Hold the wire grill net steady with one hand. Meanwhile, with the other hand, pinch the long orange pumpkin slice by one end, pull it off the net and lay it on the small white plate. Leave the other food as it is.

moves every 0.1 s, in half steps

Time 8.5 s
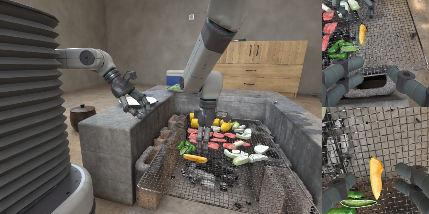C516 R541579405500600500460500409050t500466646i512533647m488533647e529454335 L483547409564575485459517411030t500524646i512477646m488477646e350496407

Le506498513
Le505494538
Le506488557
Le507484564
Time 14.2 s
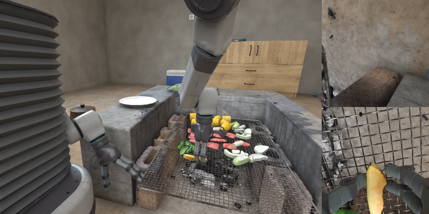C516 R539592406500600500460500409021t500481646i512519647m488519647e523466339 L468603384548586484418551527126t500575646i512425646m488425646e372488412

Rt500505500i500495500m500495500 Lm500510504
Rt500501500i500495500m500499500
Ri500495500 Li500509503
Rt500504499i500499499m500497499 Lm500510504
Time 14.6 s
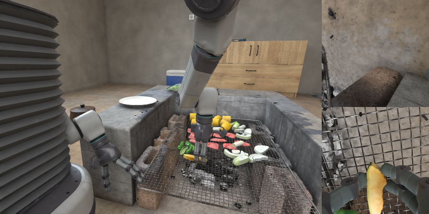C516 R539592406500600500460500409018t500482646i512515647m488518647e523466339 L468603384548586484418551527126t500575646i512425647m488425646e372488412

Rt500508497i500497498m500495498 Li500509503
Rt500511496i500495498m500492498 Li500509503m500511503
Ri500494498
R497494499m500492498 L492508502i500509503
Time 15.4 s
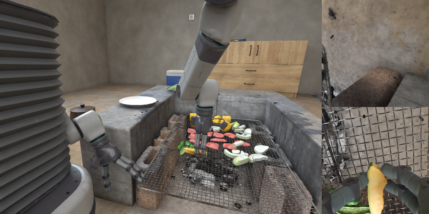C516 R539583406501600500460500408016t500484645i512515646m488518647e526460337 L468603384548586484418551527126t500575646i512426646m488426646e372488412

R494410505
R490400512
R485400519 Li500510503
R478402529
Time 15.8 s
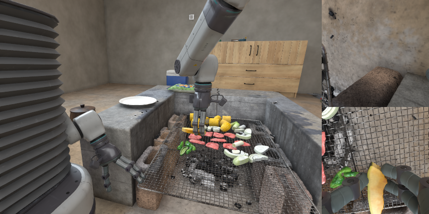C516 R536562409501600500460500409016t500484645i512515646m488518647e534445333 L468603384548586484418551527126t500575646i512426646m488426646e372488412

R468410540
R461420553
R453436563
R448448570 Lm500511505
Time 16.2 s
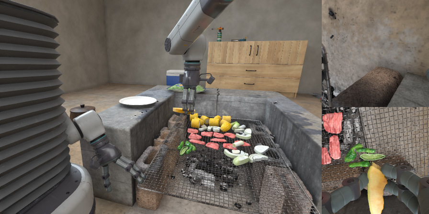C516 R527546421501600500460500409016t500484645i512515646m488518647e536441336 L468603384548586484418551527126t500575646i512426646m488426646e372488411

R444460577
R443472579 Li500510504
R439480584 Lm500512504
R437488585
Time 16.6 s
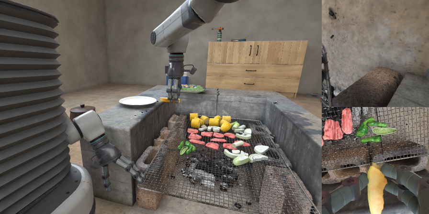C516 R514541439500600500460500408016t500484645i512515646m488518647e531456345 L468603384548586484418551527126t500575646i512426647m488426647e372488412

R438494582
R438498582
R440502581
R440506581 Lm500512503
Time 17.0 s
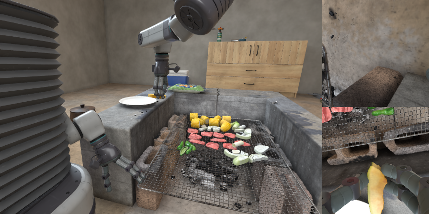C516 R500541457501600500460500408016t500484645i512515646m488518647e522469362 L468603384548586484418551527126t500575646i512426647m488426647e372488412

R440508581
R440512581 Li500509503
R440518581
R441522578 Lm500511504
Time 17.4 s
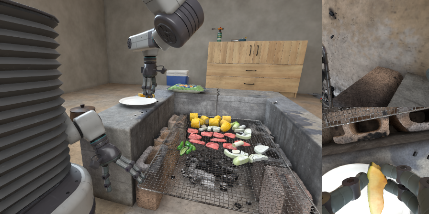C516 R488544472500600499460500408016t500484645i512515646m488518647e510476380 L469603384548586484418551527126t500575646i512426647m488426646e372488411

R447526573
R451530564
R466532544
R479530526
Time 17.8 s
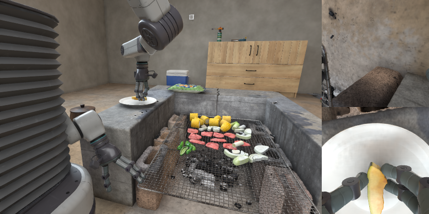C516 R477552487501600499460500408016t500484645i512515646m488518647e498477394 L468603384548586484418551527126t500575646i512426647m488426646e372488411

R492518511
hold
hold
hold
Lm500512504
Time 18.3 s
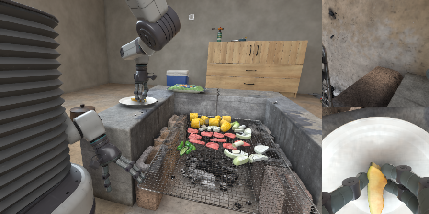C516 R476553487501600500460500408016t500484645i512515646m488518647e497477395 L468603384548586484418551527126t500575646i512426647m488426646e372488411

hold
hold
R498500501
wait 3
R499504498
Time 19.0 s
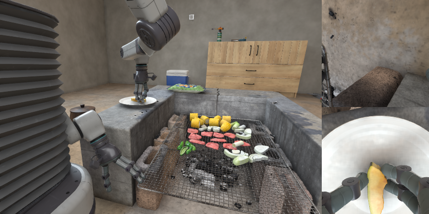C516 R476554488501600500460500409016t500484645i512515646m488518647e497477396 L468603384548586484418551527126t500575646i512426647m488426646e372488411

R499508498
R499510498
R500506500
hold
Rt500508497i500493497
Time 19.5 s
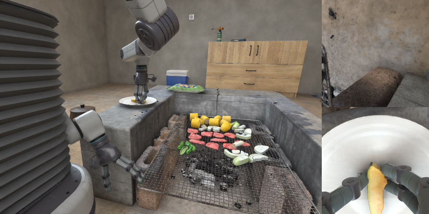C516 R476555488500600500460500408015t500484645i512515646m488518647e496478396 L468603384548586484418551527126t500575646i512426647m488426646e372488411

R499502498
hold
Rt500506498i500495498m500494498
R499500498t500502500i500498500m500498500
Rt500499500i500501500m500501500
R501498497t500499500i500501500m500501500 Lm500512505
R501496497t500498500i500502500m500502500
R499494498t500498500i500502500m500503500
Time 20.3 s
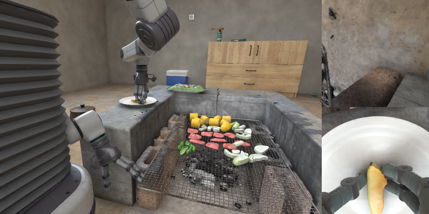C516 R476555488501600500460500408019t500482646i512516646m488519647e496478396 L468603384548586484418551527126t500575646i512426647m488426647e372488412

R498490501m500502500 L492506502m500513504
R500474500t500493500i500508500m500507500 L492490502e510490520
R498456496t500488500i500513500m500512500 L490470503e503486547
R497434490t500485500i500516500m500514500 L487448502i500505502e491486563
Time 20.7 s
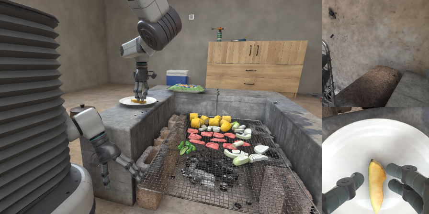C516 R476550487501600500460500409033t500474646i512524647m488526647e498477395 L468601384547587485417549527125t500575646i512433649m488434650e371487417

R495418485m500509500 L488426499i500496499m500499500e484482572
R494414474 L487418500i500493498m500491497e475484566
R494418465 L483418502i500493498m500490497e463494552
R493436463 L481434503i500496498m500492497
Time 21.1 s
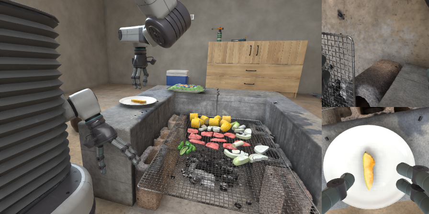C516 R476534483501600501460501409053t500464646i512535647m488535647e504475391 L465586385546588485417548527126t500575646i512429648m488432649e364485431

R491450469 L483448502m500496498
R496474482 L491472500
hold
R499500498
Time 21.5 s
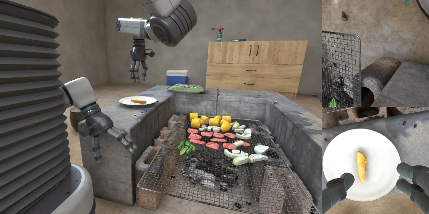C516 R475526478501600500460500409054t500464646i512535647m488535647e507475388 L462577385545588485416548527126t500576646i512426647m488426647e360484436

hold
hold
hold
hold
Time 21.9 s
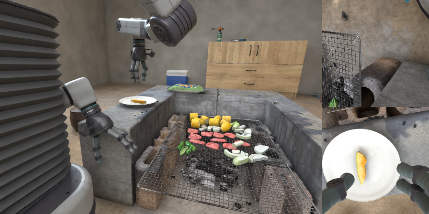C516 R475526478501600500460500409054t500464646i512535647m488535647e507475388 L462577385546588485417548527126t500576646i512426647m488426647e361484436

L500500500
hold
hold
hold
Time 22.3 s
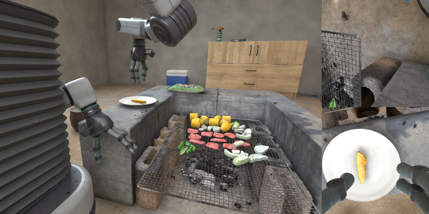C516 R475526478501600500460500409054t500464646i512535647m488535647e507475388 L463577385546588485417548527126t500576646i512426647m488426647e361484435

done
